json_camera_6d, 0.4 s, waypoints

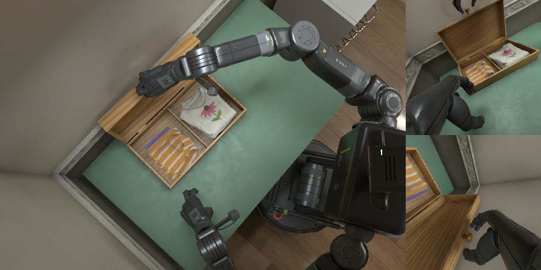R -157 -169 1051, -46 -33 82, -70 71 -11, 50, tips 15 14 124, 24 79 125, 6 79 125, -10 40 66, -22 39 59. L -3 222 1157, 17 -2 99, 70 70 -11, 59, tips 15 -10 124, 24 -84 125, 6 -84 125, -10 -40 66, -22 -39 59. Base. Camera 2115, 0 -15 -99
{"right": {"position": [-0.157, -0.169, 1.051], "rotation": [0.549, 0.625, 0.555, -0.696, 0.709, -0.110], "gripper": 0.050, "thumb": [0.015, 0.014, 0.124], "index": [0.024, 0.079, 0.125], "middle": [0.006, 0.079, 0.125], "ring": [-0.010, 0.040, 0.066], "little": [-0.022, 0.039, 0.059]}, "left": {"position": [-0.003, 0.222, 1.157], "rotation": [0.689, -0.712, -0.132, 0.704, 0.702, -0.111], "gripper": 0.059, "thumb": [0.015, -0.010, 0.124], "index": [0.024, -0.084, 0.125], "middle": [0.006, -0.084, 0.125], "ring": [-0.010, -0.040, 0.066], "little": [-0.022, -0.039, 0.059]}, "base": [0.000, 0.000, 0.000]}

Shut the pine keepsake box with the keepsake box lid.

{"right": {"position": [-0.163, -0.173, 1.061], "rotation": [0.549, 0.624, 0.556, -0.696, 0.709, -0.109], "gripper": 0.050, "thumb": [0.015, 0.015, 0.124], "index": [0.023, 0.079, 0.125], "middle": [0.006, 0.079, 0.125], "ring": [-0.010, 0.041, 0.066], "little": [-0.021, 0.039, 0.060]}, "left": {"position": [-0.003, 0.222, 1.157], "rotation": [0.689, -0.712, -0.132, 0.704, 0.702, -0.111], "gripper": 0.059, "thumb": [0.015, -0.010, 0.124], "index": [0.024, -0.084, 0.125], "middle": [0.006, -0.084, 0.125], "ring": [-0.010, -0.040, 0.066], "little": [-0.022, -0.039, 0.059]}, "base": [0.000, 0.000, 0.000]}
